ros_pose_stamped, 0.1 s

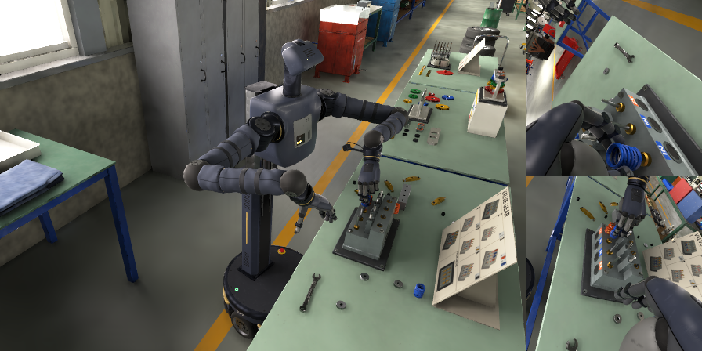R 420 -370 1089, 0 1 -100, 21 98 1, 96, tips 15 -12 123, 21 106 124, 4 106 125, -13 107 122, -28 104 102. L 440 -10 1009, 23 5 -97, -23 97 0, 24, tips 15 -28 125, 24 -67 126, 6 -66 126, -10 -43 56, -22 -42 51. Base. Camera 883 -1178 1823, -54 66 -53, 76 65 3
right_pose: {position: {x: 0.4202, y: -0.3696, z: 1.0893}, orientation: {x: 0.106, y: 0.994, z: 0.003, w: 0.000}}
right_gripper: {position: 0.0960}
right_thumb: {thumb_x: 0.0150, thumb_y: -0.0121, thumb_z: 0.1231}
right_index: {index_x: 0.0211, index_y: 0.1057, index_z: 0.1242}
right_middle: {middle_x: 0.0040, middle_y: 0.1063, middle_z: 0.1253}
right_ring: {ring_x: -0.0125, ring_y: 0.1067, ring_z: 0.1216}
right_little: {little_x: -0.0281, little_y: 0.1044, little_z: 0.1022}
left_pose: {position: {x: 0.4397, y: -0.0103, z: 1.0094}, orientation: {x: -0.114, y: 0.986, z: 0.013, w: 0.120}}
left_gripper: {position: 0.0238}
left_thumb: {thumb_x: 0.0151, thumb_y: -0.0277, thumb_z: 0.1246}
left_index: {index_x: 0.0240, index_y: -0.0666, index_z: 0.1260}
left_middle: {middle_x: 0.0064, middle_y: -0.0664, middle_z: 0.1255}
left_ring: {ring_x: -0.0097, ring_y: -0.0433, ring_z: 0.0557}
left_little: {little_x: -0.0220, little_y: -0.0418, little_z: 0.0511}
base: {forward: 0.0000, left: 0.0000, turn_left: 0.000}

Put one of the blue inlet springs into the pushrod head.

right_pose: {position: {x: 0.4201, y: -0.3697, z: 1.0892}, orientation: {x: 0.106, y: 0.994, z: 0.003, w: 0.001}}
right_thumb: {thumb_x: 0.0149, thumb_y: -0.0120, thumb_z: 0.1231}
left_pose: {position: {x: 0.4397, y: -0.0105, z: 0.9906}, orientation: {x: -0.114, y: 0.986, z: 0.013, w: 0.120}}
left_gripper: {position: 0.0090}
left_thumb: {thumb_x: 0.0160, thumb_y: -0.0368, thumb_z: 0.1225}
left_index: {index_x: 0.0231, index_y: -0.0613, index_z: 0.1245}
left_middle: {middle_x: 0.0064, middle_y: -0.0628, middle_z: 0.1241}
left_ring: {ring_x: -0.0099, ring_y: -0.0427, ring_z: 0.0559}
left_little: {little_x: -0.0215, little_y: -0.0413, little_z: 0.0514}
